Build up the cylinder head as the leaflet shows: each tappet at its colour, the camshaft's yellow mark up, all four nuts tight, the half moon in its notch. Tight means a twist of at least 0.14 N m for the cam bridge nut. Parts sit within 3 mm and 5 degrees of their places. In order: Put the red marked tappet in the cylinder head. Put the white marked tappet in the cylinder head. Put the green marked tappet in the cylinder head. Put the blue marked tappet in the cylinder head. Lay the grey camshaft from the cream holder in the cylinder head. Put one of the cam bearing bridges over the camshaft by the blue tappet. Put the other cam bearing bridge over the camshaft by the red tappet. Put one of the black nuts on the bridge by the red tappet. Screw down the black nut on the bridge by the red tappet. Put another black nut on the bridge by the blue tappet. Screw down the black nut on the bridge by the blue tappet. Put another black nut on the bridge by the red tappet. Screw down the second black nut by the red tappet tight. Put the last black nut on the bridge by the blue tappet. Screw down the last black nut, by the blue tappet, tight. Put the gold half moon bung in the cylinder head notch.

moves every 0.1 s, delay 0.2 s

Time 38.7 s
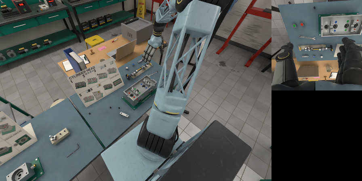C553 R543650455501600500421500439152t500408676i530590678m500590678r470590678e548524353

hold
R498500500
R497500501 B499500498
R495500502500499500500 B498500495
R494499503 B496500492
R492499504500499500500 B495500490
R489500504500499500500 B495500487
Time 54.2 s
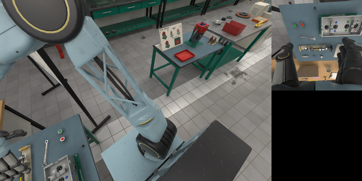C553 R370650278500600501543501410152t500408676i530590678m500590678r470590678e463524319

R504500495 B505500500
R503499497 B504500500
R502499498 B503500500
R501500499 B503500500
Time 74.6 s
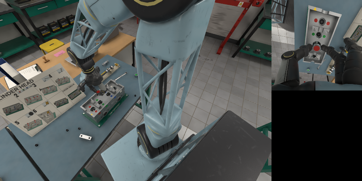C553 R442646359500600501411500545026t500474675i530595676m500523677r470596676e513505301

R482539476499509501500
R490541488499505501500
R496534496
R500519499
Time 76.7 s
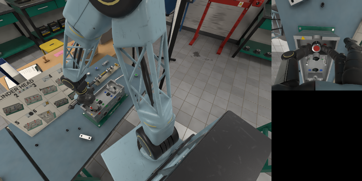C553 R430669347499600501419499558026t500474675i530595676m500522677r470596676e499510317

hold
hold
hold
hold
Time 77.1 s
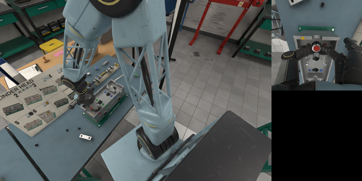C553 R430669346499600501419499558026t500474675i530595676m500523677r470596676e499510317

Rt500507498m500491497r500499500
Rt500502499m500497499r500499500
Rt500499500m500501500r500501500
Rr500501500
Rt500499500
Rt500499500m500501500
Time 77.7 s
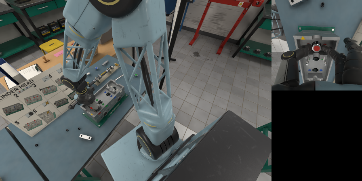C553 R430669346499600501419499558029t500472675i530595676m500524677r470596676e499510317

Rt500496500m500503500
hold
Ri500513493m500503500r500513493
Ri500517491m500503500r500517490
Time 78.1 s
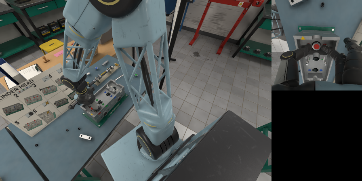C553 R430669346499600501419499558033t500470675i530595676m500526677r470596676e499510317

R500497500i500517490r500516490
R500486501i500515490m500502501r500513491
R500473502i500513490r500512490
R500459507i500510492r500509492
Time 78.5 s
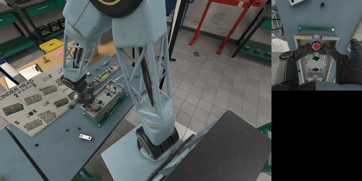C553 R430668346499600501418499558038t500468675i530612667m500529677r470613666e499509317

R500455515
R500466532
R500484547499501499500r500505496
R500502556
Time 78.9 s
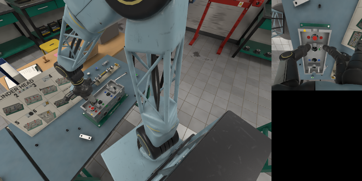C553 R430652351498600501419498558039t500468675i530624658m500530678r470619662e507506308

R500513557
R500517556r500504496
R500518556
R499518556
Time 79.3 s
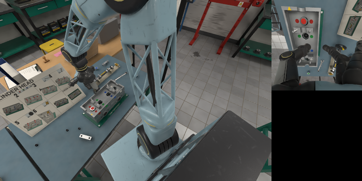C553 R431654376500600500419500559039t500468675i530624657m500530678r470623659e503510322

R496518555r500504496
R491518554r500503497
R485518553
R478518550
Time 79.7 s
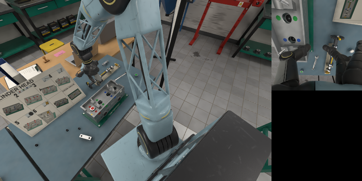C553 R429661399500600499419500559039t500468675i530624657m500530678r470621660e497518340

R471519547
R466519544r500503497e477532539
R464518543
R464518543
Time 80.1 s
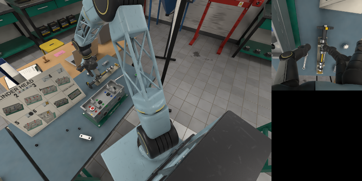C553 R419669419500600500419501559039t500468675i530624657m500530678r470620661e488530357

R463518542r500503497
R462518542500500501500
R464517541r500503497
R470515535r500506494
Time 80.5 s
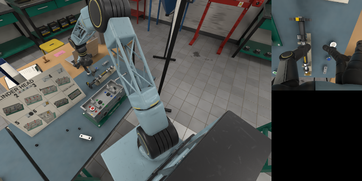C553 R404676437500600499419501559039t500468675i530624657m500530678r470618663e478547371

R477511525
R488505513
hold
hold
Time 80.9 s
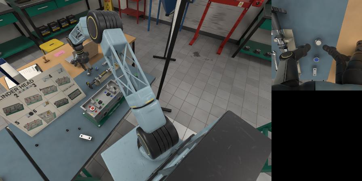C553 R395681448500600499419501559039t500468675i530624657m500530678r470619662e471558377

hold
hold
hold
R499501500
R498507500
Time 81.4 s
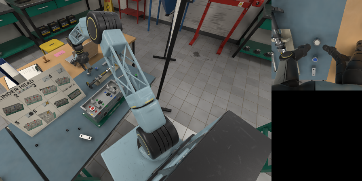C553 R395681448500600500419500559039t500468675i530624657m500530678r470619662e470559377

R498514499501499500500
R498518499
R499519499
R499516500
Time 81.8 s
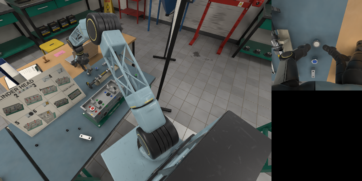C553 R394685448500600500419500558039t500468675i530624657m500530678r470619662e470560378

R500512500
R500505500
hold
hold
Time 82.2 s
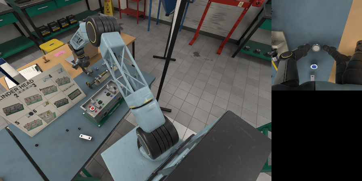C553 R393691448500600500419500558039t500468675i530624657m500530678r470619662e468564379

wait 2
R501500500t500502501m500496500
Rt500504501m500494500
hold
Rt500505500m500494500
Rt500506500m500494500
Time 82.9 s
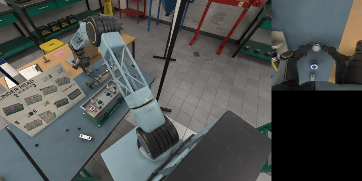C553 R394691448500600500419500558033t500470676i530624657m500526678r470619662e468563379

Rt500501500m500498500
Rt500504499i500499501m500494498r500505495
Rt500507497i500493506m500488495r500502499
Rt500511496m500484494r500497502
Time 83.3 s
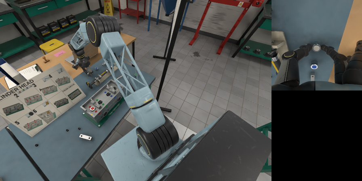C553 R394691448500600500419500558028t500473677i530624657m500524679r470619662e468563379

Ri500492506r500494505
R502493498i500492506r500492506
R507482495i500492506r500492506
R515472488i500492505r500493505
